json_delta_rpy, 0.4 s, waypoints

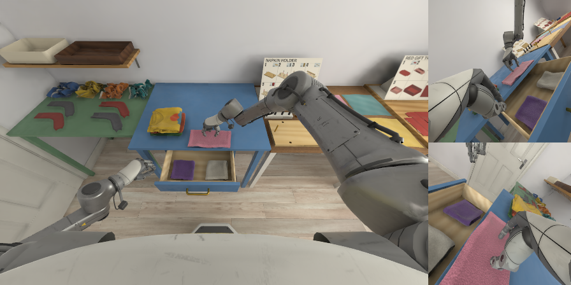R 671 25 824, 0 3 -100, 5 100 3, 29, tips 14 20 134, 16 82 136, 7 48 80, -11 43 71. L 416 296 872, 39 -22 -89, -77 45 -45, 0, tips 18 -44 133, 18 -58 134, 7 -47 78, -11 -43 70. Base. Head 0 54. Camera 128 3 1500, 58 0 -81, 0 -100 0

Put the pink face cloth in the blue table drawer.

{"right": {"position": {"x": 0.3, "y": -0.4, "z": -15.6}, "thumb": {"thumb_x": 0.1, "thumb_y": -0.2, "thumb_z": 0.0}, "index": {"index_x": 0.0, "index_y": 0.1, "index_z": 0.0}, "middle": {"middle_x": 0.0, "middle_y": 0.0, "middle_z": -0.1}, "ring": {"ring_x": 0.0, "ring_y": 0.0, "ring_z": 0.1}}, "left": {"position": {"x": 0.1, "y": -0.4, "z": 0.2}, "thumb": {"thumb_x": -0.9, "thumb_y": 3.6, "thumb_z": 1.0}, "index": {"index_x": -0.6, "index_y": -2.0, "index_z": 1.0}, "middle": {"middle_x": 0.2, "middle_y": 0.1, "middle_z": 0.0}, "ring": {"ring_x": 0.0, "ring_y": -0.1, "ring_z": 2.1}}, "base": {"forward": 0.1, "left": 0.0, "turn_left": 0.0}}
